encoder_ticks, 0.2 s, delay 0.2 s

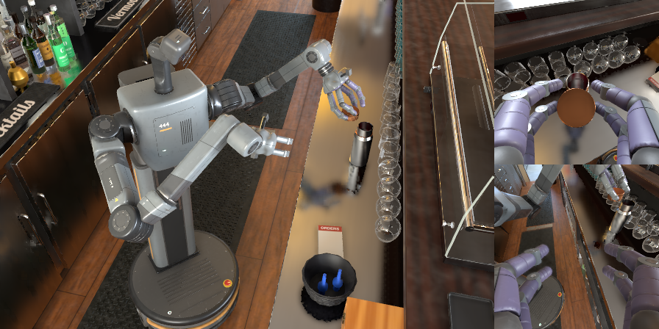R joints 71 13 -55 116 106 -77 66, 381 305 285, -43 65 -63, 84 55 0, 96, tips 22 -57 176, 22 58 176, -22 58 176, -22 -57 176. L joints -43 35 96 122 -103 90 -100, 349 716 243, 67 27 -69, 37 -93 0, 49, tips 22 34 176, 22 -34 176, -22 -40 177, -22 40 177. Torso joints 748. Camera 1392 -380 1324, -63 36 -68, 52 86 -2
2858,2194,1427,3372,3251,1172,2802,96,22,-57,176,22,58,176,-22,58,176,-22,-57,176,1559,2444,3143,3436,881,3067,911,49,22,34,176,22,-34,176,-22,-40,177,-22,40,177,748

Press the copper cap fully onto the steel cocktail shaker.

2858,2194,1427,3372,3250,1172,2802,96,22,-57,176,22,58,176,-22,58,176,-22,-57,176,1559,2447,3146,3434,882,3071,910,49,22,34,176,22,-34,176,-22,-3,165,-22,2,164,748
